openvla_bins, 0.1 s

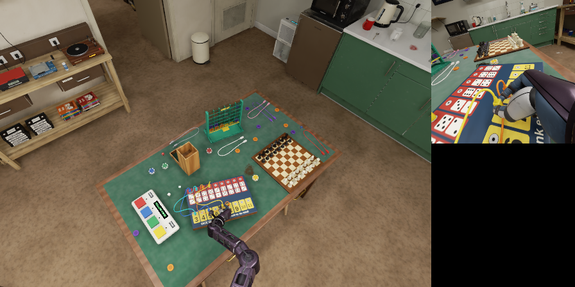R 42 375 1457, -22 -28 94, 97 -19 17, 1, tips 13 30 105, 14 49 105, 6 38 53, -9 36 47, -18 35 43. Base. Camera 1472, 0 -59 -81

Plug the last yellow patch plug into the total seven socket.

128 128 128 128 128 128 1 128 128 128 128 128 128 128 128 128 128 128 128 128 128 128 128 128 128
